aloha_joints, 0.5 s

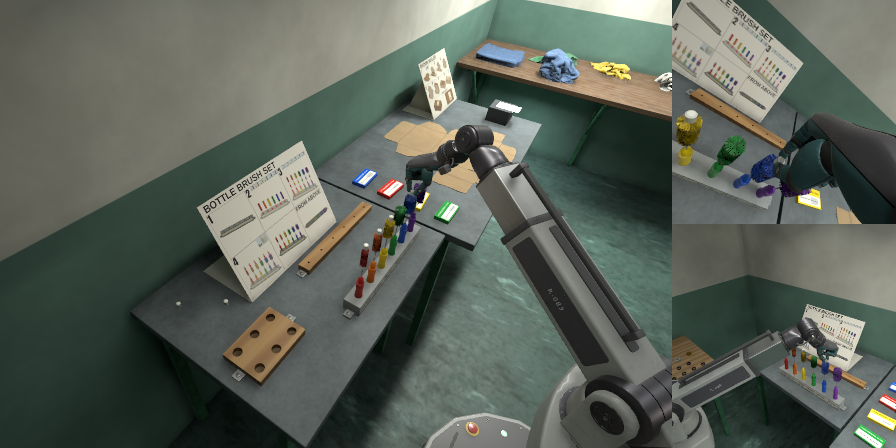R joints 30 112 113 14 -78 -22, 635 -276 243, -1 0 -100, 99 -13 -1, 0, tips 15 42 122, 15 64 122, 7 33 71, -8 29 64, -17 31 56. Torso joints 503. Base. Camera 353 583 874, 39 -64 -66, -82 -57 6
[0.528, 1.951, 0.113, 0.239, -1.358, -0.381, 0.00, 0.015, 0.042, 0.122, 0.015, 0.064, 0.122, 0.007, 0.033, 0.071, -0.008, 0.029, 0.064, -0.017, 0.031, 0.056, 0.503, 0.000, 0.000, 0.000]

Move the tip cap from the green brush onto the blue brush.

[0.528, 1.945, 0.112, 0.240, -1.352, -0.383, 0.00, 0.016, 0.047, 0.120, 0.016, 0.059, 0.121, 0.007, 0.034, 0.071, -0.008, 0.029, 0.064, -0.016, 0.031, 0.057, 0.503, 0.000, 0.000, 0.000]
